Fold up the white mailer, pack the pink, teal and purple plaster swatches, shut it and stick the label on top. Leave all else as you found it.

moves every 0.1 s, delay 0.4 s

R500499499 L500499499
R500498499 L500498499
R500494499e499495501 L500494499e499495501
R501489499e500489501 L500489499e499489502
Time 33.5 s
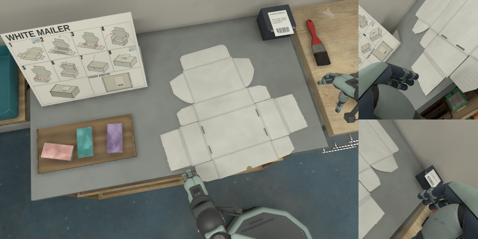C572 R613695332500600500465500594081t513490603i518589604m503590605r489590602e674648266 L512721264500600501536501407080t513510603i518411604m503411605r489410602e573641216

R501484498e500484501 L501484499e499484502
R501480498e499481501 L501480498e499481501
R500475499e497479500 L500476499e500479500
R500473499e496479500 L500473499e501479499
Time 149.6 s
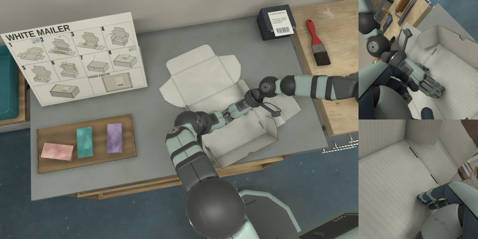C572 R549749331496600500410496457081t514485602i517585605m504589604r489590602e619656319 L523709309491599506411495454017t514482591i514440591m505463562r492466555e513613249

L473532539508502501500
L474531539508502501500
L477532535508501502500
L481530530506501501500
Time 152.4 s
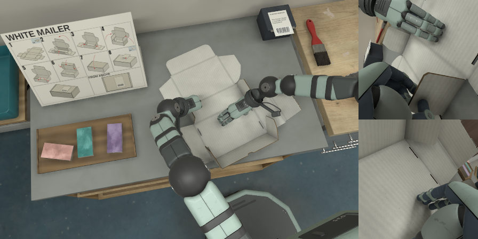C572 R549749331496600500410496457081t514485602i517585605m504589604r489590602e619656319 L507739337487597523410499457000t515471589i517458588m505463560r492466553e504652265

L501499497500499501500t503479485i503515488m500500498r500500498
L504496492501499502500t503477484i503517487m500500498r500500498
L507494486501500503500m500500498r500499498
L510496480502500503500i504518486m500500498
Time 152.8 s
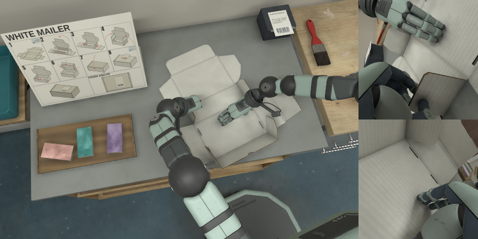C572 R549749331496600500410496457081t514485602i517585605m504589604r489590602e619656319 L507739337488597523410499457000t515470590i517458589m505463558r492466551e504652265

L513499474502500504500i504518485m500500498e505473494
L515503470502499505500
L515508468502499505500i505519483r499499499
L514514470502500504500
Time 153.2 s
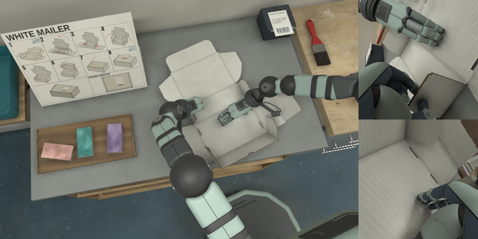C572 R549749331496600500410496457081t514485602i517585605m505589604r489590602e619656319 L508737334485596525410497456000t514469591i516458590m505462555r492466548e506645264

L513519473501500504500
L510521478500499503500
L506518486500499502500
L502512493
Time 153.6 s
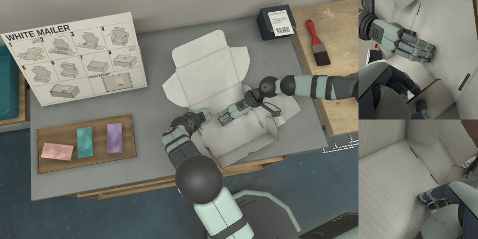C572 R549749331496600500410496457081t514485602i517585605m504589604r489590602e619656319 L514736323478593530411493454000t512469591i516457591m506462552r492465547e509634262

hold
hold
hold
R508492496496508499500t499505502i500504499m499501501
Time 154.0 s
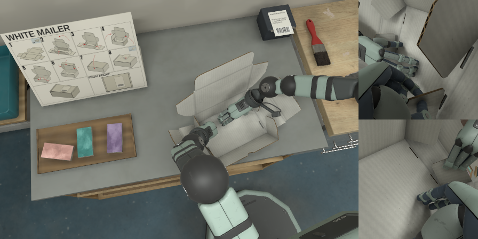C572 R549749331496600500410496457081t514485602i517585605m504589604r489590602e619657319 L518741315472591532412490453000t512470591i516458591m506462551r491464547e511633262

R512469494493516501500t499504502
R509450494494518504500t501498499i500507497m500504498r500503498
R510447493494518504500t500493496i500509495m500506496r500506496
R511458493493517504500 L500503498499500500500
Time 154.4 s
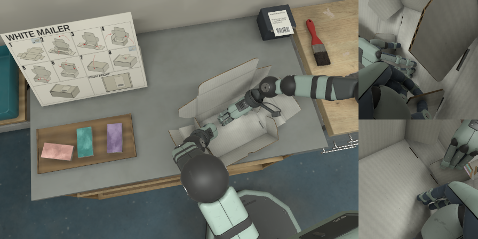C572 R549749331496600500410496457081t514485602i517585605m504589604r489590602e619657319 L518742314472590532412490453000t513470591i516458591m506462551r491464547e511633263

R510472494494517504500i501506497r500504498 Lt507477483
R510485494494518504500i501504497
R511493494493518504500t502499500m500501500
R511497495493517504500
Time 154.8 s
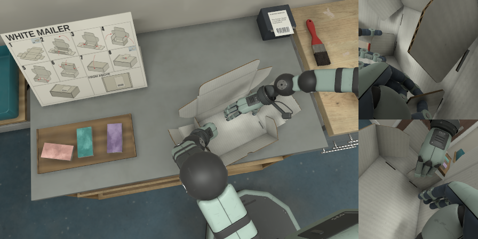C572 R554731329491599492402490482081t513487602i517590604m503593604r489593601e632641319 L518742315472590532412489453000t513470591i516458591m506462550r491464547e511633262

R511500495494517504500t500499500i500504497m500501500r500501499e522508501
R511502494494518504500t499499499i500504497m500501499
R511504494494518505500t499500500i500505497m501500500r501500500
R511504494494518504500t498498498i500506496m500502498r500502499
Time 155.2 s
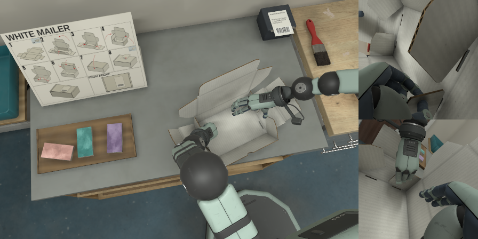C572 R558723326482597486402483510081t513483600i518593603m503596601r489597598e644636318 L518742315472591532412489453000t514470591i516458591m506462550r491464547e511633263

R511504494494517504500t499500500i500503498m500500501r500499500
R510504494494517504500t498497498i500508495m500503498r500503498
R510504493494518504500t500499500i500503498m500501500r500501500
R511504493494518504500t501496497i500509494m500504497r500504497
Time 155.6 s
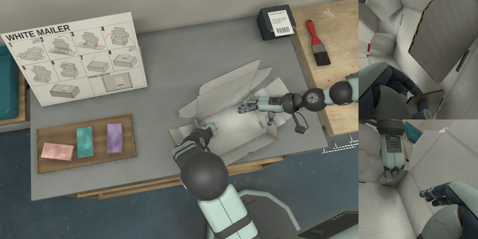C572 R563724324470594483410479538081t513482599i518594602m503597601r489598598e654640319 L518742315472591532412489453000t514470591i516458591m506462550r491464547e511633262

R511504494494517504500t501499500i500502498m500499500r500499500
R511504494494517504500t499498498i500507495m500503498r500503498
R511504493494518504500t500501500i500501498m500499500r500500501
R510504493494518504500t500498498i501507495m500503498r500503498 Lt506477484i505518482
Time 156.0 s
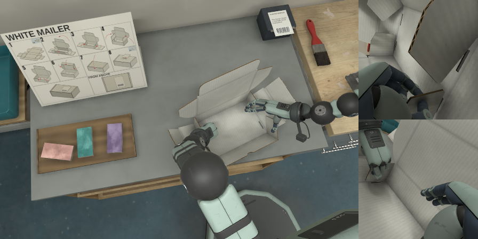C572 R567725322460590484425479563081t511480598i517597601m503599600r490599597e660643319 L518742315472591532412489453000t514470591i516458591m506462550r491464547e511633262

R510504493494518504500t501499500i500501499m500499501r500499501
R510504494494518504500t500497498i501506495m500503498r500502498
R510504494494516504500t500495496i500507494m500505496r500505496
R506502495497509503500t500494495i500508493m500507495r500507494
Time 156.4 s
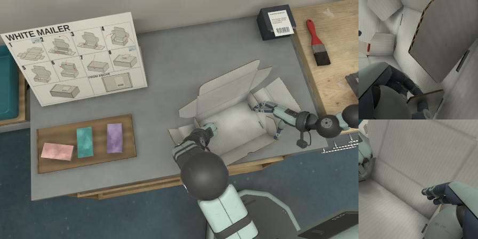C572 R572727319450586487447481583081t512478597i517599600m503601599r489601596e663647319 L518742315472590532412489453000t514470591i516458591m506462550r491464547e511633263

R501500498499503501500i500507493m500505496
R500500499t500498498
hold
R499502499501500500500e501508500
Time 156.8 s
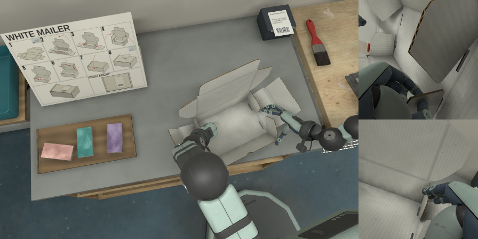C572 R576729317443582494472488595081t512476595i518601599m503603597r489603594e664652319 L518742315472590532412489453000t514470591i516458591m506462550r491464547e511633263

R498508500504502501500e504528501
R499515501507503501500e504547502
R500520503508504501500e497555499
R500517506506504501500
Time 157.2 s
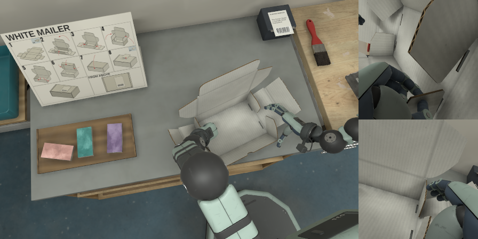C572 R577729317442581494475488596081t513471592i518608592m503608593r489608590e664652319 L518742315472590532412489453000t514470591i516458591m506462550r491464547e511633263

R494507513502503500500e490500503
R489498520498501500500e494472504 Li505518481
R488495524497501500500
R491496521497501499500
